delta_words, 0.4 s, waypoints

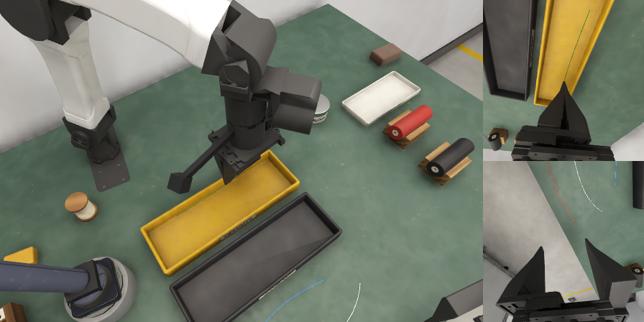R 247 439 6, -1 100 5, -36 -5 93, 75. L -32 468 266, 1 100 0, -64 0 77, 0. Camera 1410, -1 84 55, 100 2 0

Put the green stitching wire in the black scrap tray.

R right 0 L right 39 up 18 near 67 cw 3 tipright 2
